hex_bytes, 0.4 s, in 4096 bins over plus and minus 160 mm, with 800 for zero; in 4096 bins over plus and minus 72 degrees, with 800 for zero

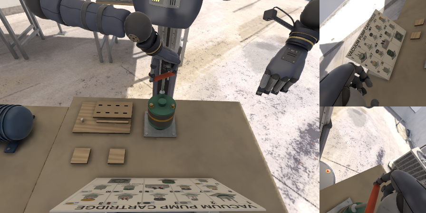R 41 405 514, 1 100 -4, 86 1 50, 60, tips 15 -4 124, 15 96 126, 6 45 63, -10 43 56, -22 41 51. L 325 340 381, -1 100 -1, 62 1 78, 15, tips 17 -26 106, 17 -68 108, 7 -44 74, -10 -40 66, -21 -39 59. Base. Camera 1490, 5 75 66, 100 -6 0

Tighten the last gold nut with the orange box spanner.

7FB7F480980381480B62A7FA7497E97FC8AC7EF800800800800800800800800800800800800800800800D78800800800800800800800800800800800800800800800800800800
